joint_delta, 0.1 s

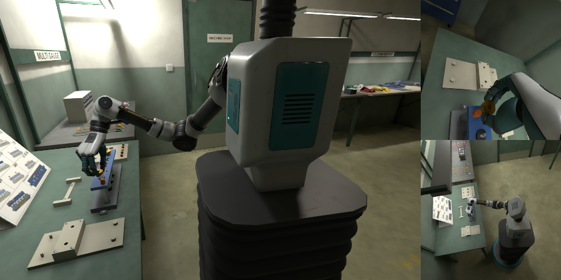R joints 25 32 97 67 -100 -51, 476 -305 166, 0 0 -100, 39 92 0, 20, tips 15 29 124, 24 64 125, 6 65 125, -10 42 56, -22 42 51. Torso joints 459. Base. Camera 198 423 555, -16 -91 -38, -98 18 0

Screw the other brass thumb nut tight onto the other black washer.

R544533416524497447485t504527490i498486495m500487495r500502499l500500500 B500500500
